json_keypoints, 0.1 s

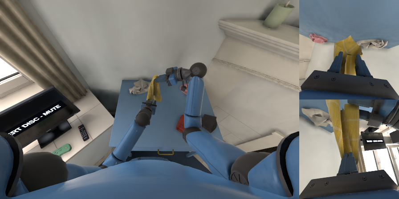R 555 -44 510, 26 81 -53, -95 31 0, 2. L 519 -14 321, 82 -23 -53, 26 96 0, 39. Base. Head 0 56. Camera 101 0 979, 56 0 -83, 0 -100 0
{"right": {"points": [523.2, -140.8, 573.5, 565.4, -47.4, 510.2, 544.5, -40.5, 510.2]}, "left": {"points": [421.1, 13.0, 384.7, 527.2, 14.6, 321.3, 511.5, -42.7, 321.4]}, "base": [0.0, 0.0, 0.000], "head": [0.000, 0.981]}

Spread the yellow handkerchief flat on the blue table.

{"right": {"points": [523.4, -140.8, 573.5, 564.6, -47.1, 510.1, 545.6, -40.8, 510.2]}, "left": {"points": [421.4, 12.9, 385.5, 522.4, -4.3, 322.0, 516.9, -24.0, 322.0]}, "base": [0.0, -0.1, 0.000]}
